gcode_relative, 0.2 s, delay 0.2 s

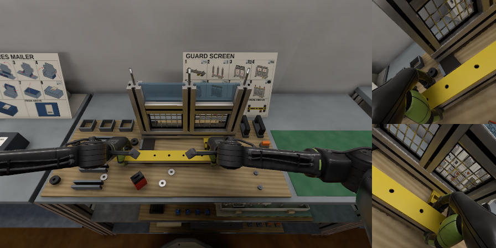R 440 -100 43, 0 0 -100, 100 0 0, 40, tips 15 20 124, 23 75 125, 6 75 124, -10 40 61, -21 40 55. L 440 230 44, 0 0 -100, -100 0 0, 40, tips 15 -20 124, 23 -75 125, 6 -75 125, -10 -40 62, -21 -39 56. Base. Head 0 49. Camera 102 1 625, 66 0 -75, 0 -100 0

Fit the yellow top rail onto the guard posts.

T1 G91 G1 X-0.3 Y0.5 Z5.5 A0.0 B0.0 C0.0 S25.3
T1 M100 (ring) 0.1 0.9 -1.1
T1 M100 (little) -0.3 0.9 -1.3
T2 G91 G1 X0.5 Y0.3 Z5.6 A0.0 B0.0 C0.0 S25.1
T2 M100 (ring) 0.1 -0.4 -1.3
T2 M100 (little) -0.2 -0.1 -1.2
